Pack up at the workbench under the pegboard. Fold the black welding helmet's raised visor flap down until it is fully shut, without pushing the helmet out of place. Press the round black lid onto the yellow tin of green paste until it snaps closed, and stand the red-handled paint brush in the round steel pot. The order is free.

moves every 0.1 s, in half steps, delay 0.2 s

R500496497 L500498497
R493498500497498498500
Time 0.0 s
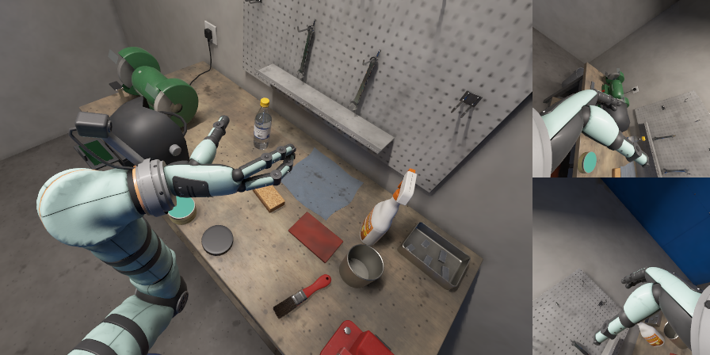C552 R500557306555495583583496445081t513490603i518589604m503590605e461634276 L382586321584485552542457420081t513510603i518411604m503411605e286588288

R484498505493494492500
R472498511490488487500
R460500517483482482500
R451502521479478479500
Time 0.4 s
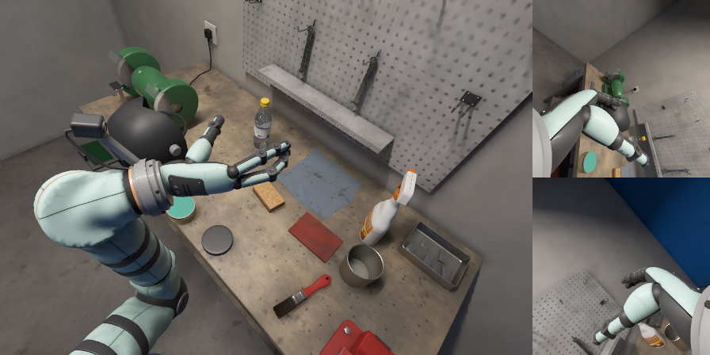C552 R498557307552496585585491448081t513490603i518589604m503590605e461635276 L382586321584485553542457420081t513510603i518411604m503411605e286588288

R450502523480478477500e515510486
R450502523480478477500e517506488
R452502524479478479500e512504491 L500496497
R452504524479478479500
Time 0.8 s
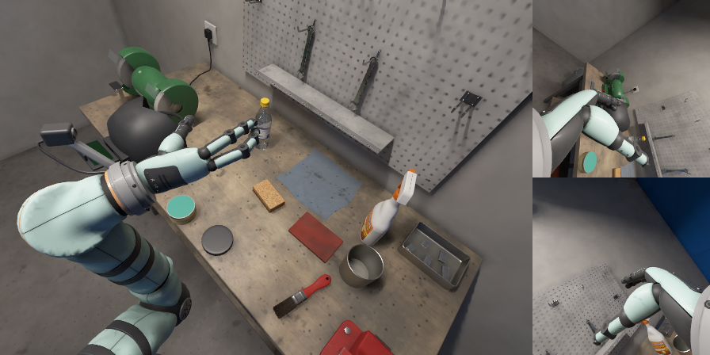C552 R487558313538502592588470464081t513490603i518589604m503590605e462637273 L382586321584485553542457420081t513510603i518411604m503411605e286588288

R450506523480478477500
R449508524480476477500
R449510524477476477500e511500496
R450512523477478477500e512496497
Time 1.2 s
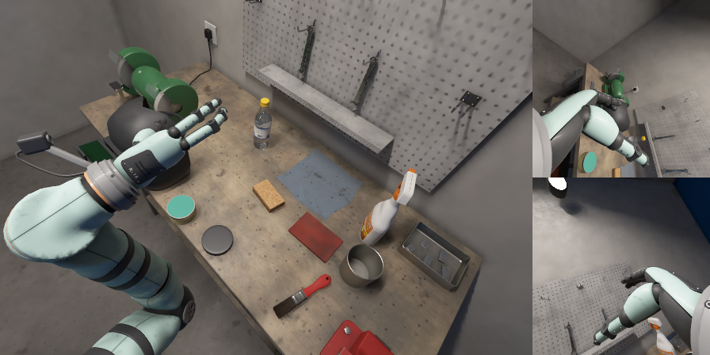C552 R476561319524513596586451485081t513490603i518589604m503590605e464638272 L382586321584485553542457420081t513510603i518411604m503411605e286588288

R452512524479478479500e511496498
R451514525479478479500
R449516524480478477500
R449520524480478477500
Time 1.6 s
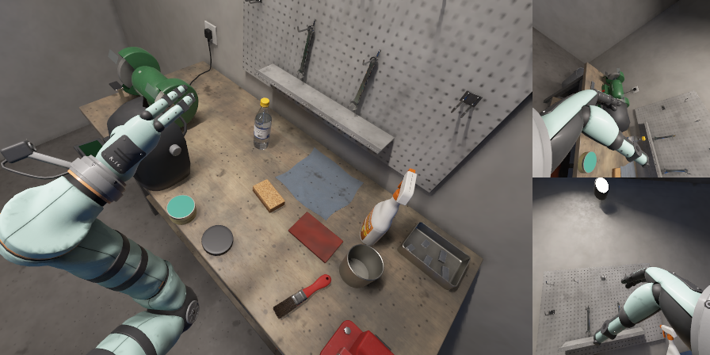C552 R464564325511526596577436508081t513490603i518589604m503590605e466638271 L382586321584485553542457420081t513510603i518411604m503411605e286588288

R451522525479476479500
R451524525479476479500e512492501
R449526524477478477500e513490502
R451530525477478477500
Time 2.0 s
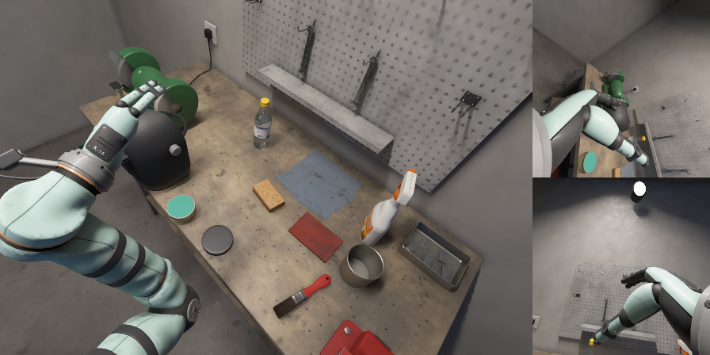C552 R453570331501540592561427531081t513490603i518589604m503590605e467637271 L382586321584485553542457420081t513510603i518411604m503411605e286588288

R449532527479478479500
R448536526479478479500
R448540526479476479500
R448544526479476479500
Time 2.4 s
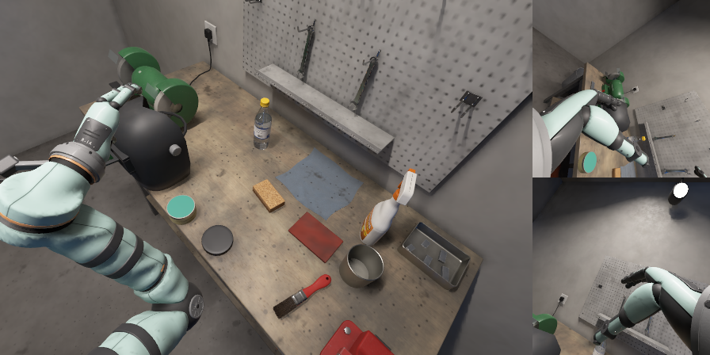C552 R441578337496556583542425552081t513490603i518589604m503590605e469635272 L382586321584485553542457420081t513510603i518411604m503411605e286588288

R449548527479478479500e510490503
R449554527480478477500
R448560526480478477500
R448564526477478477500
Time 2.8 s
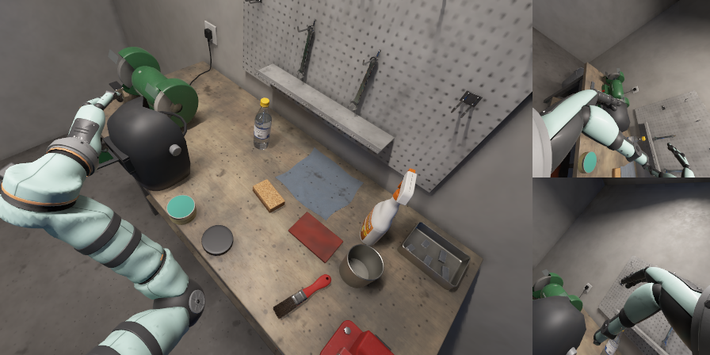C552 R430590343493569572519430569081t513490603i518589604m503590605e470633273 L382586321584485553542457420081t513510603i518411604m503411605e286587288

R449566527479478479500
R448566529479478479500
R447568527479478479500
R447568527479478479500
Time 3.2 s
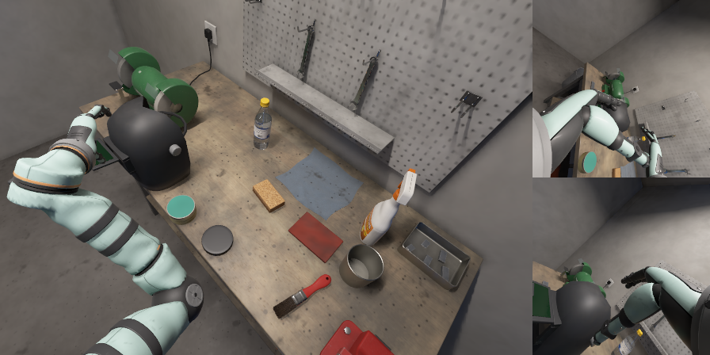C552 R418606349496581558495441581081t513490603i518589604m503590605e469632274 L382586321584485553542457420081t513510603i518411604m503411605e286587288

R447568527479478479500
R447568527479478479500
R448566526479478479500
R456554522483482482500
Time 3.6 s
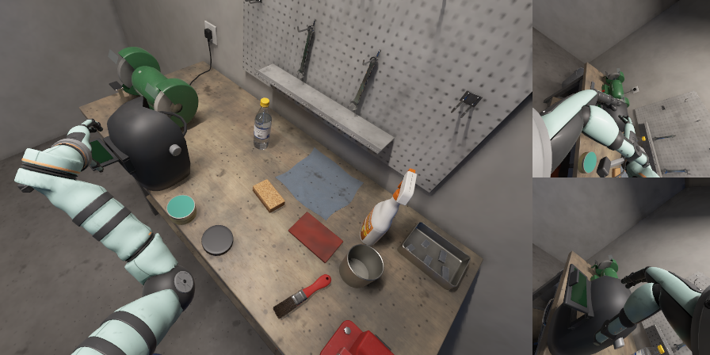C552 R407622355502590544472459587081t513490603i518589604m503590605e465630278 L382586321584485553542457420081t513510603i518411604m503411605e286587288

R469536514488488489500
R484520508492492494500
hold
R500498497
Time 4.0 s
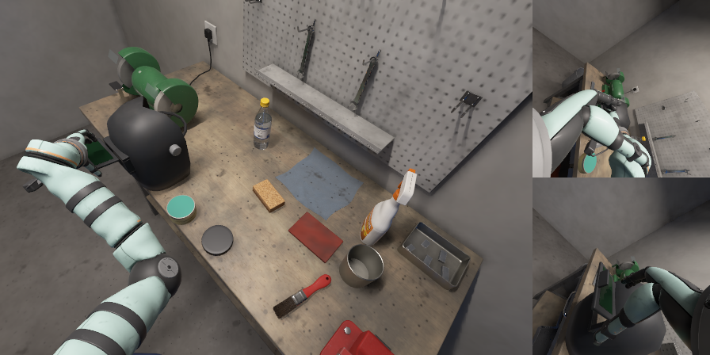C552 R398633359509594533458473587081t513490603i518589604m503590605e458627282 L382586321584485553542457420081t513510603i518411604m503411605e286587288

hold
hold
hold
hold
R501494496
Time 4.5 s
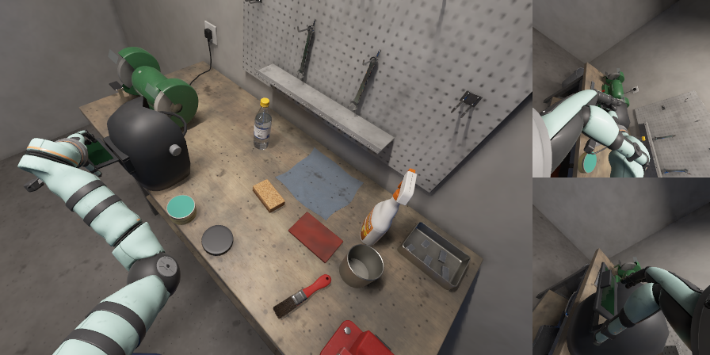C552 R398634359509594533457474586081t513490603i518589604m503590605e458627282 L382586321584485553542457420081t513510603i518411604m503411605e286587288

hold
hold
R500500497
R498514496
R496532495501500498500
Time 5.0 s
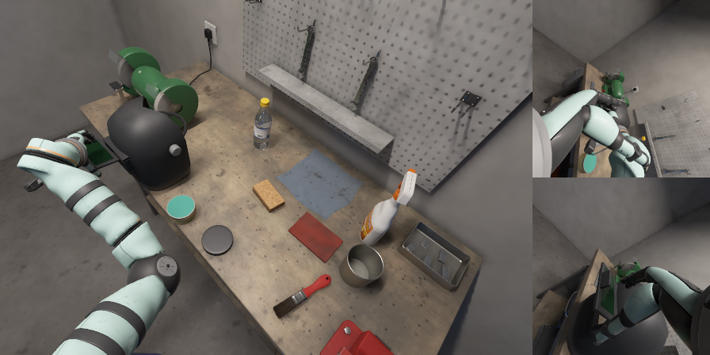C552 R398633359509594533457474586081t513490603i518589604m503590605e458627282 L382586321584485553542457420081t513510603i518411604m503411605e286587288

R495542494508500496500
R493546492515500496500e507528480
R495546494524500495500e510530477
R498546496529500492500
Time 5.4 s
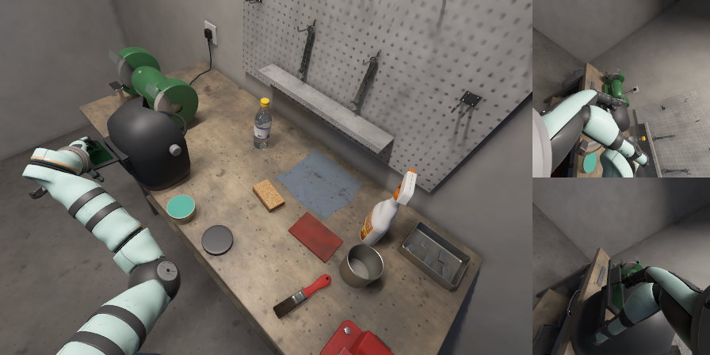C552 R397640359510593535457473586081t513490603i518589604m503590605e458631280 L382586321584485553542457420081t513510603i518411604m503411605e286587288

R501544498532500491500
R505542504534500491500
R508540509536500489500
R513538512534500491500
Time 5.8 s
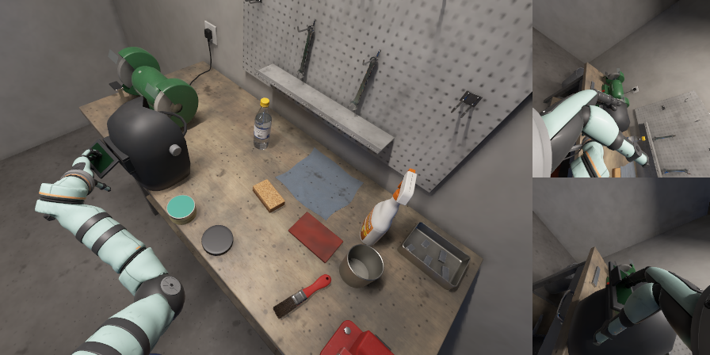C552 R397650359515583553455458579081t513490603i518589604m503590605e460638274 L382586321584485552542457420081t513510603i518411604m503411605e286588288

R514530515530500493500
R515524516526500492500
R515516514519500494500m500499500
R510508510515500496500
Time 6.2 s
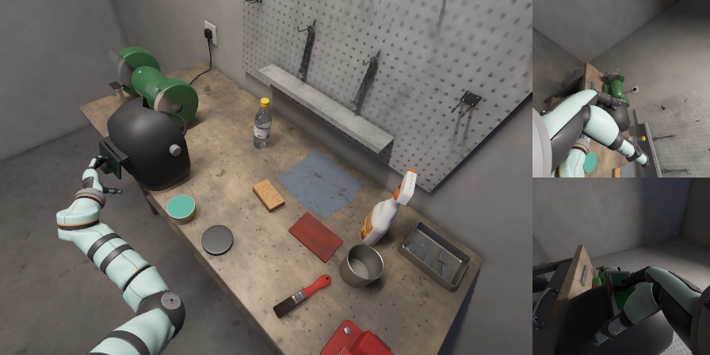C552 R399658362520566572451443566081t513490603i518589604m504590605e460644268 L382586321584485553542457420081t513510603i518411604m503411605e286588288

R506504505
R503500500
hold
Rm499499501
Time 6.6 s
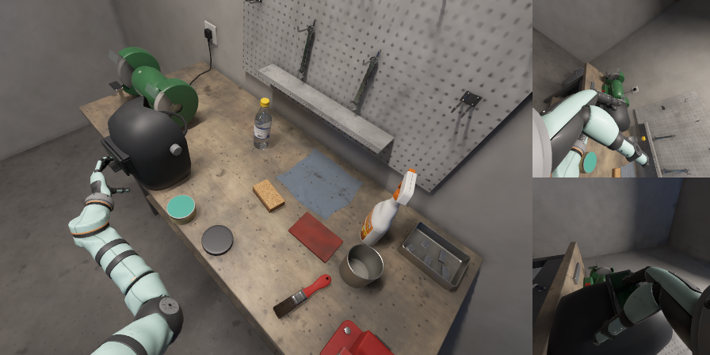C552 R401661365522557579449437559081t513490603i518589604m504590605e459646267 L382586321584485553542457420081t513510603i518411604m503411605e286588288

R501496496
R494488481
R486476462e506504492
R477466440e506510485
R477460425497502500500m500501499e504520475
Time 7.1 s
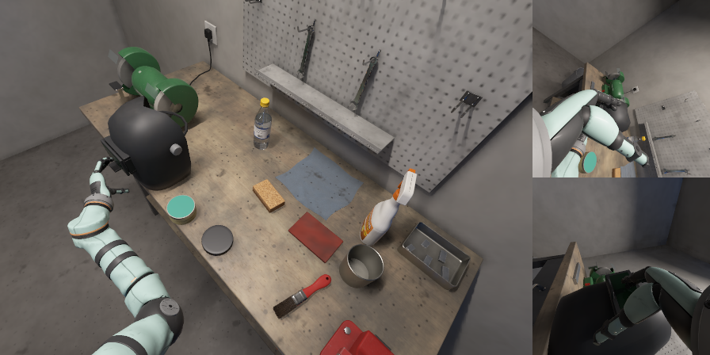C552 R401660364522557579449437559081t513490603i518589604m503589606e459646266 L382586321584485552542457420081t513510603i518411604m503411605e286588288

R510468424489510504500e511524466
R550482435482516507500
R581496456477520507500
R599508472473524509500
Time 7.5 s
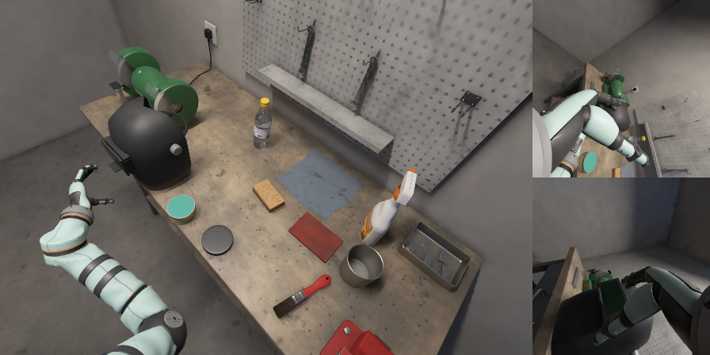C552 R399653349523561576452439563081t513490603i518589604m503589605e462650260 L382586321584485552542457420081t513510603i518411604m503411605e286588288

R604512479473524509500e534502465
R604512481473524509500e535498471
R604512481473526509500e532498474
R606514480472526507500
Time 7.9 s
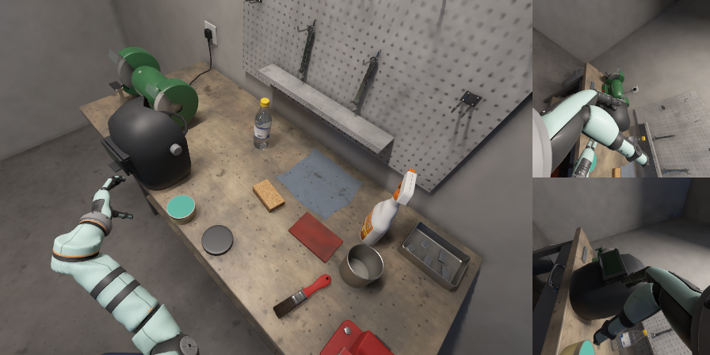C552 R419655341529575559467450580081t513490603i518589604m503590605e469652251 L382586321584485552542457420081t513510603i518411604m503411605e286588288

R606512480471524508500
R606512480473524509500
R606512480473524509500e528488483
R604514481473524509500e528484489
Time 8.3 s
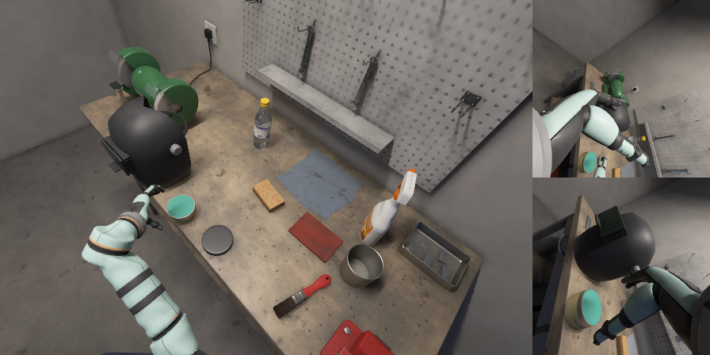C552 R442659336532588536486466593081t513490603i518589604m503590605e476652245 L382586321584485552542457420081t513510603i518411604m503411605e286588288

R602512482474524508500e526484492
R597512481474522508500e524484495
R576508485481518506500
R550504490488512503500
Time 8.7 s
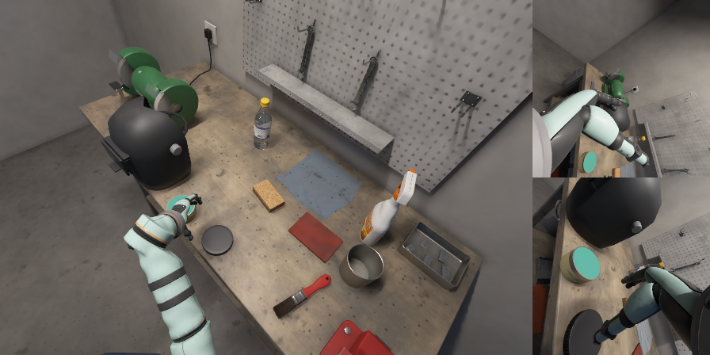C552 R465663332529595512505486599081t513490603i518589604m503590605e483649241 L382586321584485552542457420081t513510603i518411604m503411605e286588288

R523500493492506501500
hold
hold
hold
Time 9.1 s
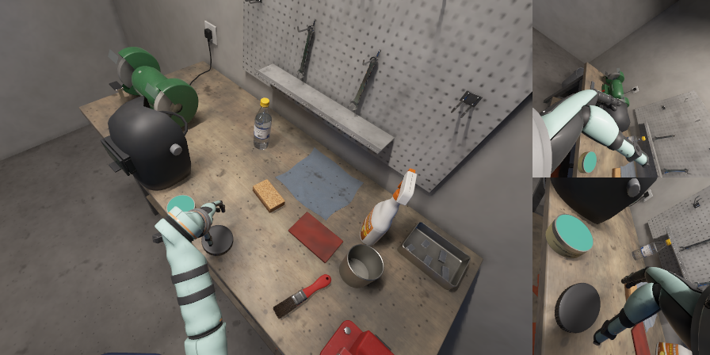C552 R477665329526597499514498599081t513490603i518589604m503590605e486647241 L382586321584485553542457420081t513510603i518411604m503411605e286588288

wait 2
Rt500497499i500504499m500501500
Rt500491496i500511495m500507497
Rt500484491i500514492m500514492
Rt499483488i500518487m500517488
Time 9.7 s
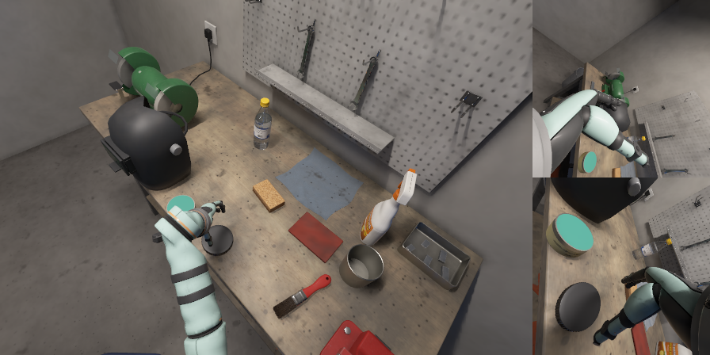C552 R477665329526596498515498599081t513488603i518590604m503590605e486647241 L382586321584485553542457420081t513510603i518411604m503411605e286588288

Rt499487489m500512491
Ri500508492m500509493
Rt499497497
Rt501499498
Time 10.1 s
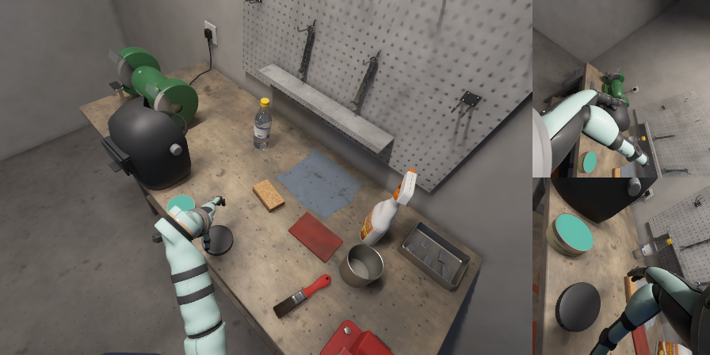C552 R477665329526596498515498599081t512470591i518608592m503607594e486647241 L382586321584485553542457420081t513510603i518411604m503411605e286588288

R498500499t501502502i500496503m501496503
R498516499t501508507i500490508m501490508
R498538499t500510509m500491507
R498564499502500501500t500508506i500495503m500497501
